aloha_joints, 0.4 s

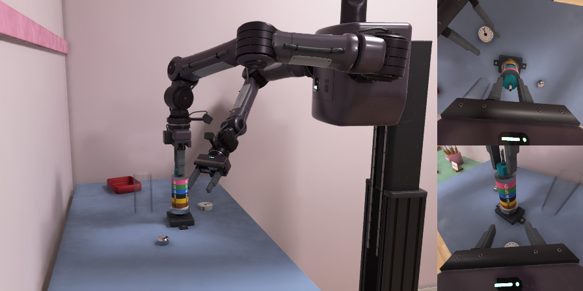R joints 76 60 -123 110 6 -6 -112, 486 -106 82, 50 65 -57, 79 -61 0, 64. L joints 96 -1 -109 62 -76 14 163, 550 -20 161, 0 0 -100, -17 99 0, 31. Torso joints 799. Base. Camera 577 1167 452, -12 -98 -18, -99 12 1
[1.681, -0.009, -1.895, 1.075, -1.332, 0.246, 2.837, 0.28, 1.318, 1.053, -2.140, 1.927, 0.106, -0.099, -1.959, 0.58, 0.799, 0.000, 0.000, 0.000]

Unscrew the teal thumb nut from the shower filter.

[1.684, -0.011, -1.894, 1.070, -1.337, 0.252, 2.832, 0.38, 1.318, 1.051, -2.139, 1.924, 0.106, -0.099, -1.958, 0.58, 0.799, 0.000, 0.000, 0.000]
